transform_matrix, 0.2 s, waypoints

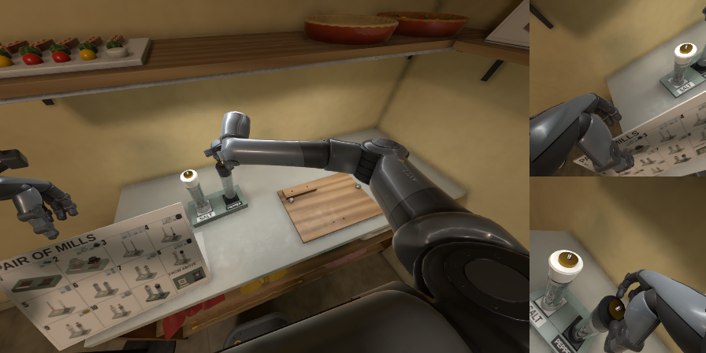R 633 -10 235, 0 -1 -100, 93 36 0, 24, tips 17 18 108, 26 73 109, 6 44 71, -13 41 63. L 433 356 337, -34 -9 -94, -90 -26 35, 59, tips 17 -9 124, 27 -85 125, 6 -85 125, -16 -85 121. Base. Head -16 47. Camera 127 -22 684, 66 -19 -73, -28 -96 0
right matrix: -0.358 0.934 -0.003 0.633 0.934 0.358 -0.006 -0.010 -0.004 -0.005 -1.000 0.235; gripper: 0.024; thumb: 0.017 0.018 0.108; index: 0.026 0.073 0.109; middle: 0.006 0.044 0.071; ring: -0.013 0.041 0.063
left matrix: 0.274 -0.901 -0.337 0.433 -0.962 -0.260 -0.086 0.356 -0.010 0.348 -0.938 0.337; gripper: 0.059; thumb: 0.017 -0.009 0.124; index: 0.027 -0.085 0.125; middle: 0.006 -0.085 0.125; ring: -0.016 -0.085 0.121
base: 0.000 0.000 0.000
head: -0.280 0.820

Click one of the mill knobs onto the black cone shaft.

right matrix: -0.358 0.934 0.008 0.637 0.934 0.358 0.000 -0.032 -0.002 0.008 -1.000 0.265; index: 0.026 0.074 0.109; middle: 0.006 0.044 0.075; ring: -0.013 0.040 0.066
left matrix: 0.274 -0.901 -0.337 0.434 -0.962 -0.260 -0.086 0.355 -0.010 0.348 -0.937 0.337
